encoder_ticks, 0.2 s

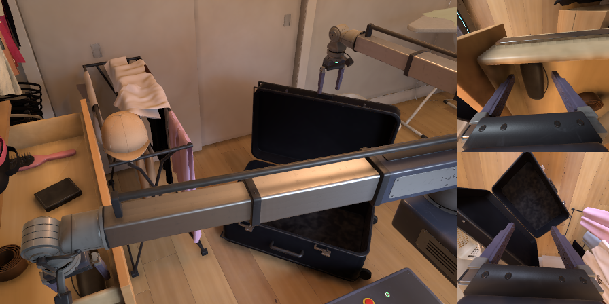R joints -10 158 201 0 -90 10, 797 -38 944, 0 0 -100, 0 100 0, 80. L joints 82 233 238 16 -93 -81, 240 1010 952, 26 -10 -96, 1 100 -10, 80. Torso joints 693. Camera -307 903 1669, 73 -31 -61, -40 -92 0
1936,158,201,2048,1024,2160,80,2976,233,238,2227,987,1127,80,693

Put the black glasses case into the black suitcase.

1936,158,201,2048,1024,2160,80,2972,233,237,2227,988,1130,80,693
